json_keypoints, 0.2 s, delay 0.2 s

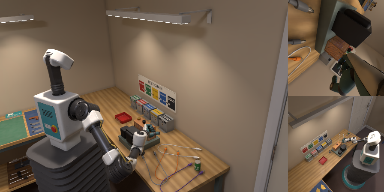R 423 -352 149, 87 -45 -18, 41 88 -23, 13, tips 17 27 107, 18 67 108, 6 43 74, -10 40 66, -21 39 60. Base. Camera -679 -1017 997, 75 51 -41, 54 -84 -6
{"arm": {"points": [318.4, -297.6, 170.6, 416.5, -366.3, 152.6, 430.1, -337.0, 145.1], "thumb": [17.0, 27.0, 106.5], "index": [17.6, 66.8, 107.6], "middle": [6.0, 43.4, 74.3], "ring": [-10.1, 40.5, 66.2], "little": [-21.4, 39.1, 59.7]}, "base": [0.0, 0.0, 0.000]}

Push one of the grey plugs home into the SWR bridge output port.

{"arm": {"points": [313.6, -295.4, 174.5, 399.6, -369.7, 132.8, 417.1, -341.8, 131.9], "thumb": [16.8, 27.1, 106.3], "index": [17.6, 66.9, 107.5], "middle": [6.5, 43.4, 74.2], "little": [-21.1, 39.1, 59.1]}, "base": [-0.1, -0.1, 0.000]}
